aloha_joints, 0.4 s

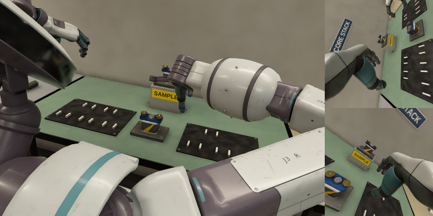R joints 149 56 -103 126 48 -68 74, 753 -162 1030, 36 -2 -93, 93 10 36, 67, tips 21 14 153, 34 102 154, 9 102 154. L joints 150 74 -85 125 78 -65 0, 685 298 1144, 50 27 -82, -65 75 -15, 68, tips 22 -14 154, 30 -102 155, 6 -102 155. Torso joints 288. Base. Camera -98 -341 1412, 86 27 -44, 34 -94 9
[2.625, 1.285, -1.492, 2.186, 1.355, -1.131, -0.005, 0.57, 0.022, -0.014, 0.154, 0.030, -0.102, 0.155, 0.006, -0.102, 0.155, 2.605, 0.975, -1.800, 2.201, 0.840, -1.187, 1.300, 0.57, 0.021, 0.014, 0.153, 0.034, 0.102, 0.154, 0.009, 0.102, 0.154, 0.288, 0.000, 0.000, 0.000]

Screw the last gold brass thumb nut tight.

[2.623, 1.284, -1.494, 2.185, 1.353, -1.131, -0.004, 0.57, 0.022, -0.014, 0.154, 0.030, -0.102, 0.155, 0.006, -0.103, 0.155, 2.596, 1.192, -1.821, 2.191, 0.743, -0.879, 1.003, 0.57, 0.021, 0.014, 0.153, 0.034, 0.102, 0.154, 0.009, 0.102, 0.154, 0.289, 0.000, 0.000, 0.000]
